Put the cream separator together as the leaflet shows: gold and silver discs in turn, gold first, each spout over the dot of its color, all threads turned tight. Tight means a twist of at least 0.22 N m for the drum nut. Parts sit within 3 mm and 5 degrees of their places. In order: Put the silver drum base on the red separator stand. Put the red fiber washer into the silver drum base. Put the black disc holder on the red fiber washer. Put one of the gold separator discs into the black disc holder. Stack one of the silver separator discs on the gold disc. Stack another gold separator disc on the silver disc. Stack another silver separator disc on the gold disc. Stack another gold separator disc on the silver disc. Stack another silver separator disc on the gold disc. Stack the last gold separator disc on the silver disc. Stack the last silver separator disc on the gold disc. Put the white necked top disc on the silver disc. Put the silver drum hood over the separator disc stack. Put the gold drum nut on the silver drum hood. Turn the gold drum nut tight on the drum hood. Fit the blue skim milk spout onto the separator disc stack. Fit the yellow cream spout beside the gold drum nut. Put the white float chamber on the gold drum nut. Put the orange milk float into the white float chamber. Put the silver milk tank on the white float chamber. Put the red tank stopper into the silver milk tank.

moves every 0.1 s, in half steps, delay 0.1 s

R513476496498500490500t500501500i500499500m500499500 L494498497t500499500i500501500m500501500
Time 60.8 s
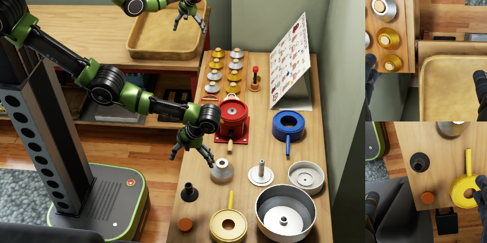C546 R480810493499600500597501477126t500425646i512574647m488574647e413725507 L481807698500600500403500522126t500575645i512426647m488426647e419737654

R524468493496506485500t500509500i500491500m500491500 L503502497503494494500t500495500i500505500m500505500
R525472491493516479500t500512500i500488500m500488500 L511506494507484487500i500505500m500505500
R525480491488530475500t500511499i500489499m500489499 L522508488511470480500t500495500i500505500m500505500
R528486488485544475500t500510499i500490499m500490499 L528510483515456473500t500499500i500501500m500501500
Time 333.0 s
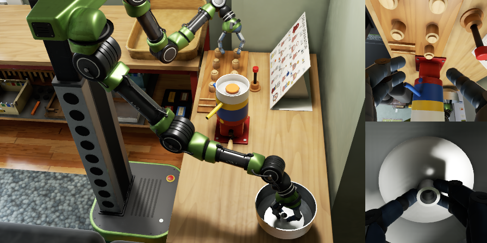C546 R562851456499600501422498563018t500483644i512518646m488518646e466779499 L529817662491581442599499484055t500537646i512464646m488464647e447799648

R494438500e534414488 L497444500e521440507
R494442500e535414490 L497448500e518440507
R494442500e535414490 L497448500e518442507
R494446500e535414490 L497450500e518442507
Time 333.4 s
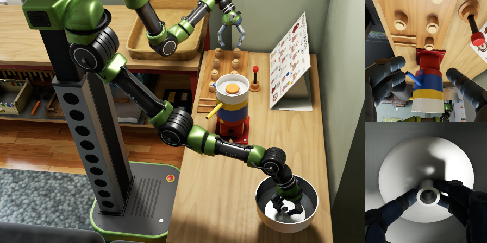C546 R562841456499600501422498563018t500483644i512518646m488518646e465771499 L529807662491581442599499484055t500537646i512464646m488464647e448789648

R494446500e535414490 L496450501e518442507
R494446500e537414488 L496450501e518442507
R494444500e535414490 L496450501e520442505
R493446502e537414488 L497450500e520442505
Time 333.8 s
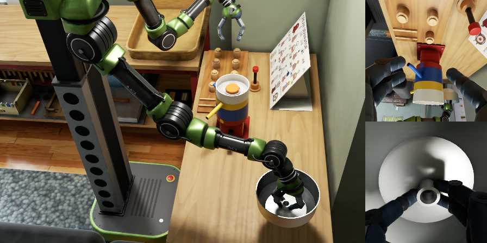C546 R562832456499600501422498563018t500483644i512518646m488518646e465762499 L529798662491581442599499484055t500537646i512464646m488464647e448781648

R493446502e535414490 L497450500e520442505
R493446502e537412488 L497450500e520442505
R494444500t500527486i500476489m500476489e537412488 L497450500e521442507
R494446500e538412487 L496452501e521442507
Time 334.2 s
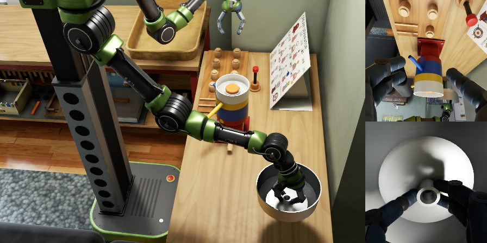C546 R562823456499600501422498563018t500483644i512518646m488518646e465753499 L529789662491581442599499484055t500537646i512464646m488464647e448772648

R494452500e539412488 L496458501e520444505
R493462502e541412487 L496468501e517448505
Re541428487 L497482500e518462504
R493488502
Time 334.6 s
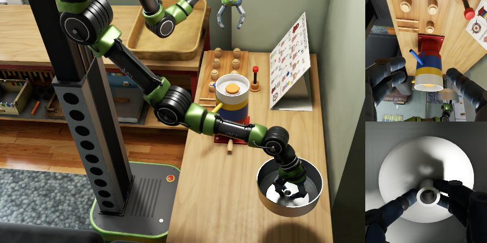C546 R562816456499600501422498563018t500483644i512518646m488518646e465745499 L529782662491581442599499484055t500537646i512464646m488464647e447763648

hold
hold
R489486520
R484478540 L496498501
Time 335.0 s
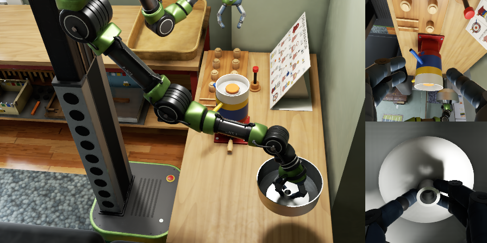C546 R562816456498600501422498563018t500483644i512518646m488518646e465743499 L529782662491581442599499484055t500537646i512464646m488464647e447762648

R476468565
R472462581
R468458597
R465454605
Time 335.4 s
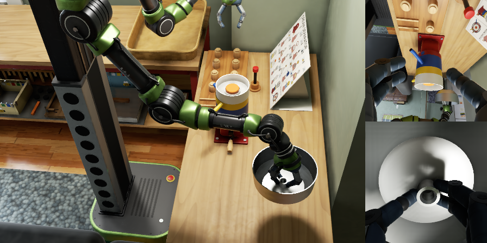C546 R558811467499600501422499563018t500483644i512518646m488518646e460748504 L529782662491581442599499484055t500537646i512464646m488464647e447762648

R465454611
R463452612
R462454614
R461454615
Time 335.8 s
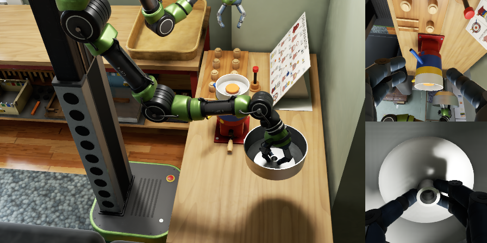C546 R553803486499600500422499563018t500483644i512518646m488518646e452754513 L529782662491581442599499484055t500537646i512464646m488464647e447762648

R461456615
R464456615
R464458615
R464458615
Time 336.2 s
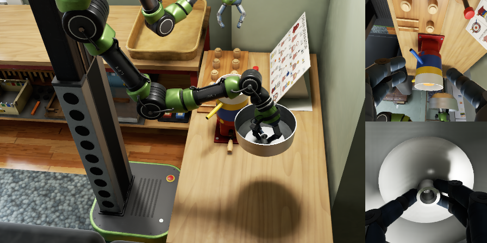C546 R547795506499600500422499563018t500483644i512518646m488518646e445758520 L529782662491581442599499484055t500537646i512464646m488464647e447762648

R461460615
R461460615
R461462615
R462464617t500526487
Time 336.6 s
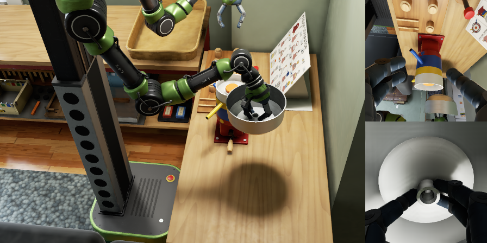C546 R541789526499600500422499563018t500483644i512518646m488518646e442759526 L529782663491581442599499484055t500537646i512464646m488464647e447762648

R462466617
R462466617
R462470617
R461474618
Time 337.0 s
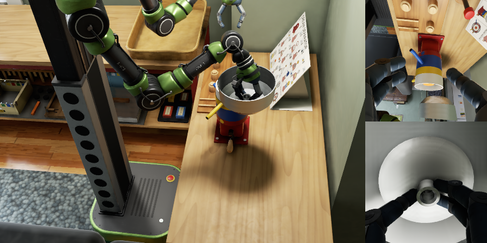C546 R535783546499600500422499563018t500483644i512518646m488518646e441759532 L529782663491581442599499484055t500537646i512464646m488464647e447762648

R461480618
R461486618
R463498609
R466514595
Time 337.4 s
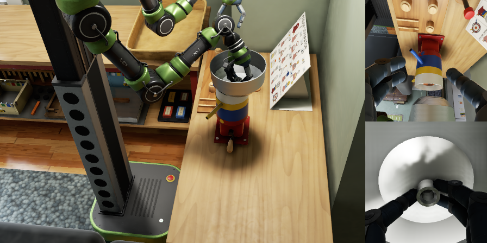C546 R528780567499600500422499563018t500483644i512518646m488518646e441758539 L529782663491581442599499484055t500537646i512464646m488464647e447762648

R474530570
R482538544
R489530520
hold
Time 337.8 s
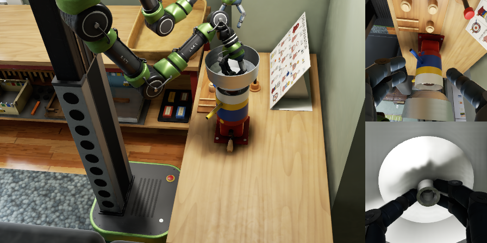C546 R525785579499600500422499563018t500483644i512518646m488518646e440757544 L529782663491581442599499484055t500537646i512464646m488464647e447762648

hold
hold
hold
hold
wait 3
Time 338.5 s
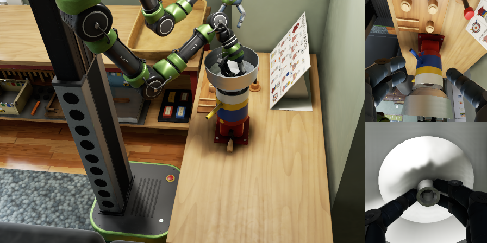C546 R524786579499600501422498563018t500483644i512518646m488518646e440757544 L529782663491581442599499484055t500537646i512464646m488464647e447762648

R499510496504500501500
R501520496506500503500
R500530497504500504500
R499530499503500503500
R496522499
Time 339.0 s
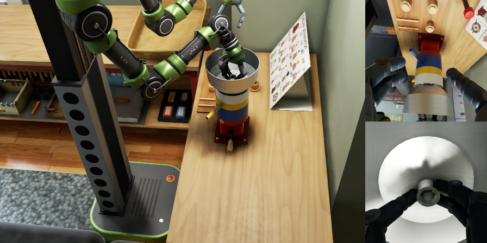C546 R525789579497600503422496563018t500483644i512518646m488518646e440757543 L529782663491581442599499484055t500537646i512464646m488464647e447762648

hold
hold
hold
hold
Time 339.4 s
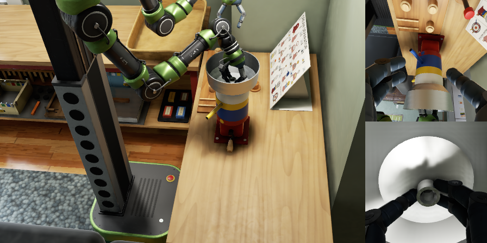C546 R525792579496600504422495563018t500483644i512518646m488518646e439758543 L529782663491581442599499484055t500537646i512464646m488464647e447762648

R496500499500502500500t500514495i500487495m500487495 L514524488510508498500
Rt500499500i500499500m500499500 L534548480520516497500
Rt500499500i500501500m500501500 L555576467532528492500
R499496499500498500500t500498500i500503500m500503500 L566592461542536488500
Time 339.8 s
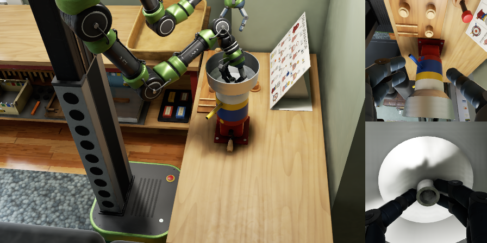C546 R525792579496600503423495563021t500480645i512519647m488519647e439758543 L533787661489584448598500479055t500537646i512464646m488464647e448761647

R497476497t500498500i500504500m500504500 L571602455546540484500
R497448494500496500500t500492500i500509500m500508500 L573604454549542481500
R491412486499494499500t500484501i500515500m500514500 L573604454551544477500
R488388472499492499500 L571602455548542474500
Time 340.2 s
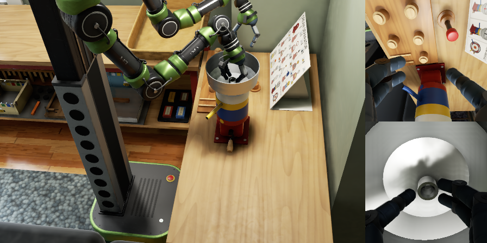C546 R525787579496600503422495562034t500475645i512526647m488525647e440757543 L546804654487596475590501456055t500537646i512464646m488464647e453761643

R481384445499490499500 L563592461538536475500
R472394417499488499500i500503500 L550576468528528480500
R462426387499486499500 L531550480517516486500
R457458369499486499500t500496500i500504500m500504500
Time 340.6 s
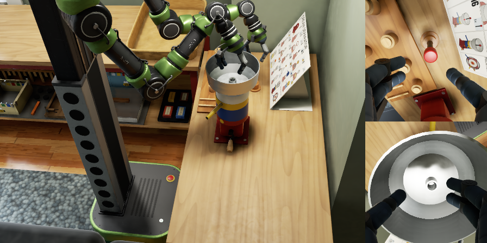C546 R522767569498600503418496557055t500463646i512536647m488535647e442757542 L557820649496600498579502438055t500537646i512464646m488464647e457760639

R454490358497486497500t500488500i500512500m500512500
R453512356496486499500t500480500i500520500m500520500 L496500499501500499500
R454532358496486499500t500475500i500525500m500525500
R456546362496486499500t500479500i500522500m500522500
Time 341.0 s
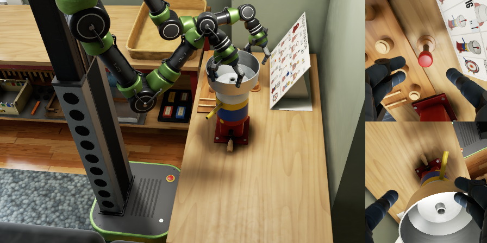C546 R515765545499600501413498550085t500448646i512551647m488550647e434761532 L558821648499600501578502437055t500537646i512464646m488464647e457760638

R457554366499486499500i500513499
R459558376499488499500
R464554396499490499500
R470546418
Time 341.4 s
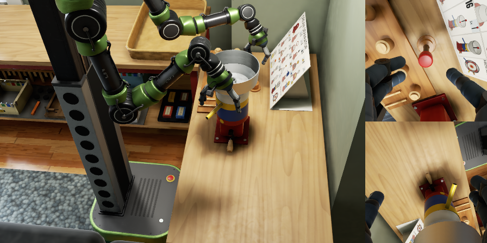C546 R508774522499600501410499543119t500431646i512567647m488568647e419765523 L558821648499600501578502437055t500537646i512464646m488464647e457760638

R482530449499496499500
R490516476
hold
hold
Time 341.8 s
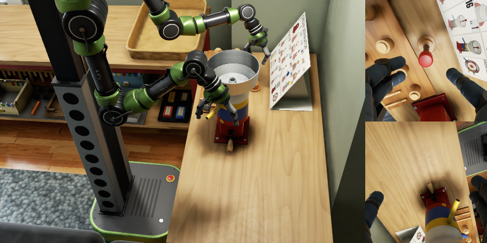C546 R506779514500600500409499541120t500431646i512568646m488568647e411766522 L558821648499600501578502437055t500537646i512464646m488464647e457760638

hold
hold
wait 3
R497504500
hold
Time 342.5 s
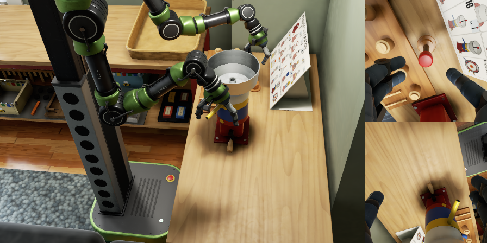C546 R506779514500600500409500541120t500431646i512568646m488568647e411766522 L558821648499600501578502437055t500537646i512464646m488464647e457760638

hold
hold
L496514496
L494530494
L493550493
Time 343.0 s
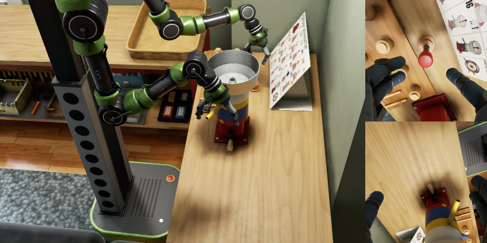C546 R506779514500600500409500541120t500431646i512568646m488568647e411766522 L558822648499600501578502437055t500537646i512464646m488464647e457760638

L493560496t500496500i500504500m500504500
L494560497t500495500i500505500m500505500
L497550500t500491500i500508500m500509500
L497530500t500488500i500512500m500512500
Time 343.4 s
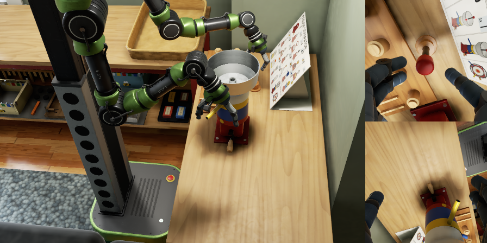C546 R506779514500600500409500541120t500431646i512568646m488568647e411766522 L557831647498600501578502437050t500534646i512467646m488467647e458760638

Lt500488500i500512500m500513500
Lt500488500i500512500m500513500
Lt500494500i500505500m500506500
Li500505500m500505500
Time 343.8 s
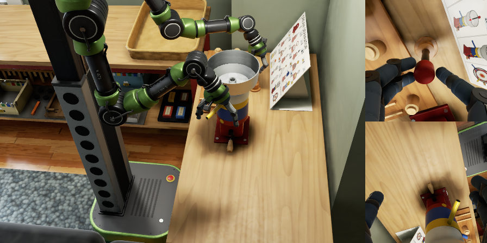C546 R506779514500600500409500541120t500431646i512568646m488568647e411766522 L558835647499600501578502437023t500520646i512480647m488481647e459759639

Lt500493497i500505498m500506497
Lt500481491i500514495m500515494
Lt500472485i500521491m500522490
L497500500
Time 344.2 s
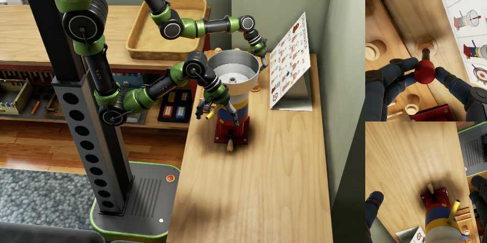C546 R506779514500600500409500541120t500431646i512568646m488568647e411766522 L558835647499600501578502437019t500518645i512482646m488483647e459759639

Lt500473486i500522490m500523489
Lt500473486i500524490m500525489
Lt500472485i500524489
Li500525489m500525488
hold
L496494499
L496476499
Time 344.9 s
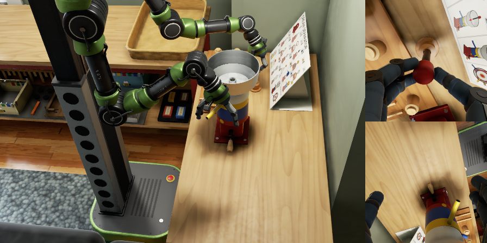C546 R506779514500600500409500541120t500431646i512568646m488568647e411766522 L558835647499600501578502437017t500516644i512482646m488483646e459759639

L496452499
L496422499
L496400496500502500500
L493382493500504500500
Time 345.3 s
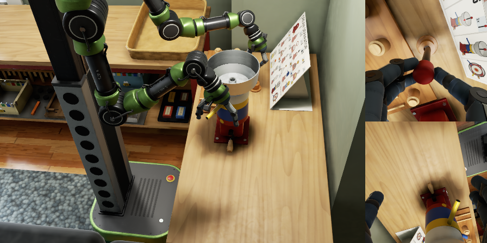C546 R506779514500600500409500541120t500431646i512568646m488568647e411766522 L558826647499600501578501437017t500516644i512482646m488483646e457760638

L490372487
L487368482500504500500
L484368476500504500500
L480370469499506501500
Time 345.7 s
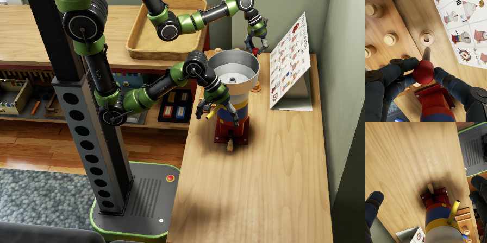C546 R506779514500600500409500541120t500431646i512568646m488568647e411766522 L556804645499600501576501435017t500516644i512482646m488483646e456760638

L475372462499506501500
L472374457499506501500
L467376451
L464380445500506500500
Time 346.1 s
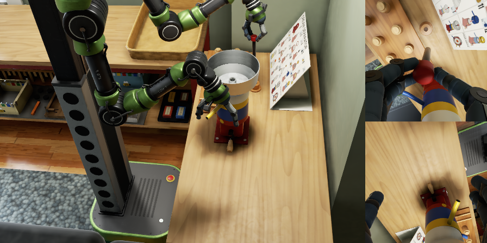C546 R506779514500600500409500541120t500431646i512568646m488568647e411766522 L553782638499600501574501433017t500516644i512482646m488483646e457760637

L461384440
L458390431500506500500
L455394426499506501500
L451402422500506503500
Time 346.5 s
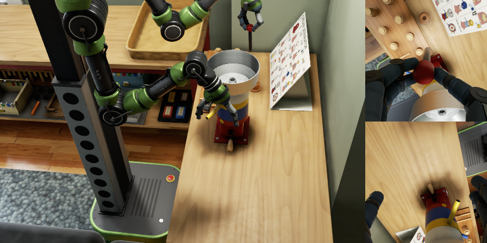C546 R506779514500600500409500541120t500431646i512568646m488568647e411766522 L546762628500600501572501431017t500516644i512482646m488483646e461759634

L448406416499504501500
L443414409496502493500
L441422403490502485500
L435436398487502482500
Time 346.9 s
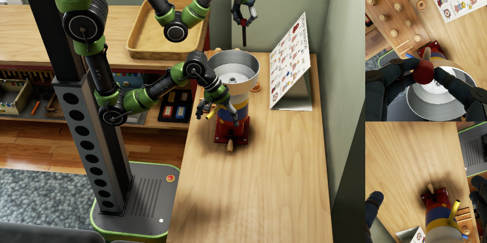C546 R506779514500600500409500541120t500431646i512568646m488568647e411766522 L538746613502600500570499429017t500516644i512482646m488483646e466757629

R496500501 L432454395488504486500
L430480391493504496500
L436508393500506506500t500473486i500525488
L446544409509508514500
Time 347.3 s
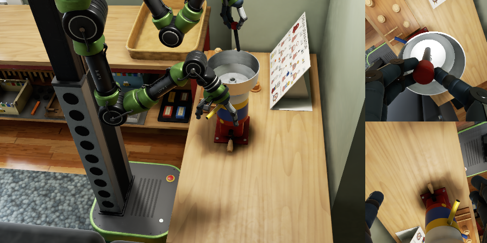C546 R506779514500600500409500541120t500431646i512568646m488568647e411766522 L527739595509599495569490428017t500516644i512482646m488483646e462758623

L461568431513508518500
L475578459510506515500
L486570480506504508500
L491546494
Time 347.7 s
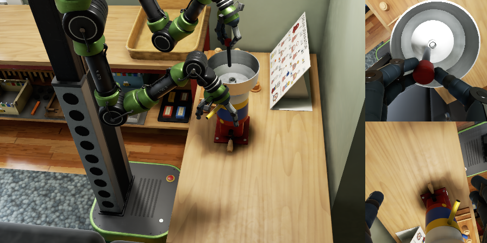C546 R506779514500600500409500541120t500431646i512568646m488568647e411766522 L521749583500600501566501425017t500516644i512482646m488483646e456760618

L494522500
Lt500472486i500526488m500526488
hold
hold
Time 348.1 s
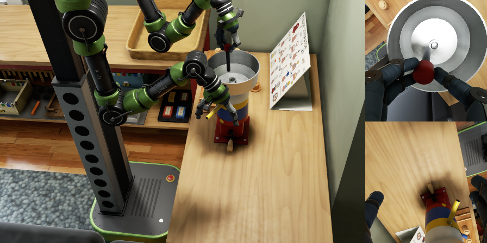C546 R506779514500600500409500541120t500431646i512568646m488568647e411766522 L520754583499600501566501425017t500516644i512482646m488483646e452761619

L508510489501500501500
L518520479504500504500
L522532474507500504500
L518542479
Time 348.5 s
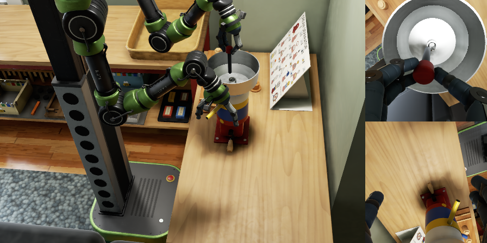C546 R506779514500600500409500541120t500431646i512568646m488568647e411766522 L523756581497600503566504425017t500516644i512482646m488483646e453761618

L510550487
L500552494
L497544500500500500500
L496534501
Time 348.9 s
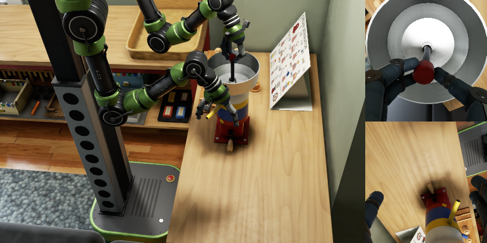C546 R506779514500600500409500541120t500431646i512568646m488568647e411766522 L525764578497600505566506425017t500516644i512482646m488483646e451761618

L497530503
L499536501t500471484i500524490m500525489
L499542501t500470483i500524489
L499540501t500470483i500525489m500526488
